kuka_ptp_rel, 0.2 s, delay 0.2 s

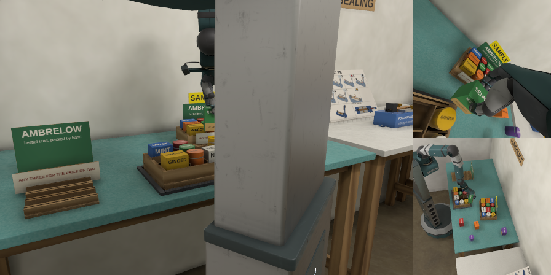R joints 64 62 117 -37 -17, 276 -429 167, -14 -11 -98, 63 -77 0, 42, tips 15 17 124, 21 74 125, 4 74 125. Torso joints 917. Base. Camera -224 420 322, 51 -82 -25, -85 -52 0

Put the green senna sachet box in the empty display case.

PTP_REL {A1 -0.11, A2 0.05, A3 -0.05, A4 0.01, A5 0.07}
GRIP(26.6)
SET_base({forward -41.0, left -1.9, turn_left 5.90})
